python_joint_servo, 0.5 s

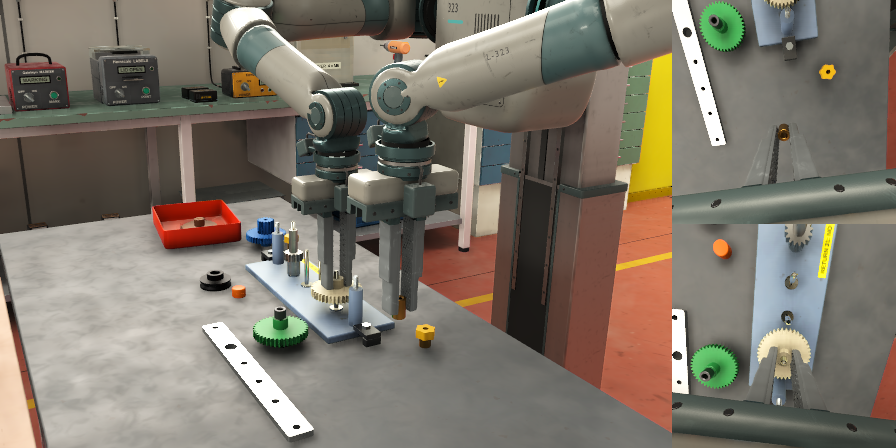R joints 90 -4 -111 96 -92 69 12, 475 140 863, 0 0 -100, -100 3 0, 21. L joints 106 62 -123 119 87 -69 -34, 504 367 920, 0 0 -100, -100 0 0, 16. Torso joints 741. Base. Camera 958 1064 1286, -44 -84 -30, -89 46 0
right.servo_j([1.572, -0.077, -1.940, 1.668, -1.609, 1.205, 0.214])
right.gripper.move(0.021)
left.servo_j([1.842, 1.081, -2.148, 2.075, 1.510, -1.213, -0.601])
left.gripper.move(0.016)
torso.move(0.741)
base.move(0.000, 0.000, 0.000)

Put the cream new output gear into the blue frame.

right.servo_j([1.536, -0.083, -1.965, 1.647, -1.643, 1.183, 0.214])
right.gripper.move(0.000)
left.gripper.move(0.000)
